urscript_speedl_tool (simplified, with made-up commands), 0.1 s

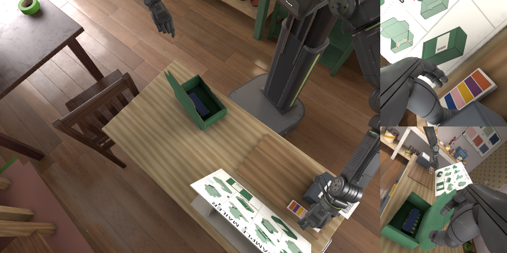R -161 772 719, 11 97 -21, 47 -24 -85, 19, tips 13 18 104, 13 61 106, 5 36 62, -8 34 56, -18 33 50. L 311 1037 57, -3 100 -4, 68 5 74, 48, tips 13 -9 104, 20 -69 105, 5 -69 105, -8 -34 55, -18 -33 50. Base. Camera 1071, -10 92 38, 99 11 0

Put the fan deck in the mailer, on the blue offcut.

right: speedl(in_tool([0.000, 0.000, 0.000, 0.00, 0.00, 0.00]), a=5)
right: rq_move(196)
right: set_thumb([0.000, 0.000, 0.000])
right: set_index([0.000, 0.000, 0.000])
right: set_middle([0.000, 0.000, 0.000])
right: set_ring([0.000, 0.000, 0.000])
right: set_little([0.000, 0.000, 0.000])
left: speedl(in_tool([0.005, 0.002, 0.034, 0.00, 0.00, 0.00]), a=5)
left: rq_move(103)
left: set_thumb([0.000, 0.000, 0.000])
left: set_index([0.000, 0.000, 0.000])
left: set_middle([0.000, 0.000, 0.000])
left: set_ring([0.000, 0.000, 0.000])
left: set_little([0.000, 0.000, 0.000])
set_base([0.000, 0.000, 0.00])
